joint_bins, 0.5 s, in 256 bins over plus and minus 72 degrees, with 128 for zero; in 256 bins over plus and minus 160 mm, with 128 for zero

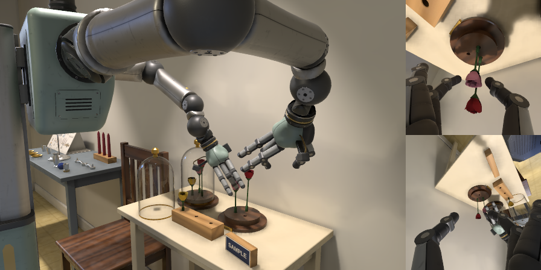R joints 41 91 -43 113 -59 21 -33, 471 -381 278, 28 50 -82, -87 49 1, 55, tips 0 -37 145, 23 103 129, 0 36 147, -23 103 129. L joints 90 10 -116 98 -38 -25 45, 545 -108 140, 39 -38 -84, 59 80 -8, 45, tips 0 32 145, 23 -87 141, 0 -31 147, -23 -86 141. Torso joints 791. Base. Camera -100 -867 465, 55 82 -15, 83 -56 -1

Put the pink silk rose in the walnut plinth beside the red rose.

128 128 127 128 129 128 128 113 128 128 128 128 128 128 128 128 128 128 128 128 138 128 135 135 113 130 139 112 128 128 128 128 120 122 128 128 128 128 120 122 130 128 128 128
